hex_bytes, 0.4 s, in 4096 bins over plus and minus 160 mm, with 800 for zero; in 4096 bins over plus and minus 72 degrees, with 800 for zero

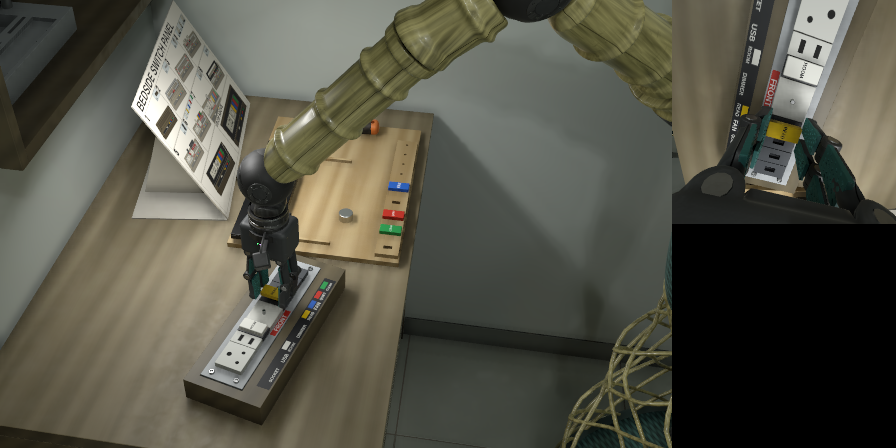R -103 1000 997, 0 100 0, -92 0 40, 41. Base. Camera 1868, 0 65 76, 100 0 0

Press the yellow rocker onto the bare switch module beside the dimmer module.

8058018438047FA800B86800800800
